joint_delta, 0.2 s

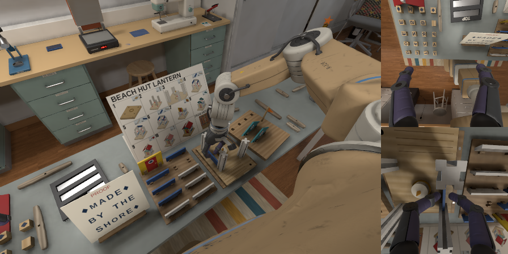R joints 81 52 -117 95 -54 -7 46, 346 -372 60, 1 5 -100, 7 100 5, 15, tips 0 -16 146, 0 16 146. L joints 121 31 -102 115 -83 25 -97, 346 222 344, 0 0 -100, 0 -100 0, 126, tips 0 75 146, 0 -74 147. Torso joints 607. Base. Head -38 48. Camera 79 -49 678, 52 -41 -75, -62 -79 0

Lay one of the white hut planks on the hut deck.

R539514506564457497481501t500500500i500500500 B500500500
